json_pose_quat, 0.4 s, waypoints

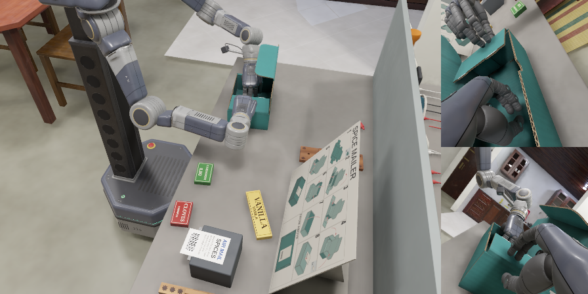R 497 -131 83, -5 64 -77, -6 77 64, 28, tips 15 25 124, 23 68 126, 6 68 125, -10 40 66, -21 39 60. L 486 30 15, 2 -2 -100, -24 97 -2, 9, tips 18 -41 121, 23 -62 123, 6 -67 123, -10 -41 66, -22 -39 60. Base. Camera 699 -1131 942, -19 67 -72, 97 26 -1
{"right": {"position": [0.497, -0.131, 0.083], "rotation": [0.011, 0.036, -0.940, -0.338], "gripper": 0.028, "thumb": [0.015, 0.025, 0.124], "index": [0.023, 0.068, 0.126], "middle": [0.006, 0.068, 0.125], "ring": [-0.010, 0.040, 0.066], "little": [-0.021, 0.039, 0.060]}, "left": {"position": [0.486, 0.030, 0.015], "rotation": [0.008, -0.122, 0.992, -0.011], "gripper": 0.009, "thumb": [0.018, -0.041, 0.121], "index": [0.023, -0.062, 0.123], "middle": [0.006, -0.067, 0.123], "ring": [-0.010, -0.041, 0.066], "little": [-0.022, -0.039, 0.060]}, "base": [0.000, 0.000, 0.000]}

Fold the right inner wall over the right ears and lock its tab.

{"right": {"position": [0.496, -0.120, 0.066], "rotation": [0.009, 0.037, -0.979, -0.201], "middle": [0.007, 0.069, 0.126], "little": [-0.021, 0.039, 0.059]}, "left": {"position": [0.483, 0.031, -0.002], "rotation": [0.002, -0.121, 0.993, 0.000], "gripper": 0.036, "thumb": [0.015, -0.024, 0.124], "index": [0.026, -0.082, 0.127], "middle": [0.006, -0.072, 0.128], "ring": [-0.009, -0.041, 0.066], "little": [-0.021, -0.039, 0.060]}}
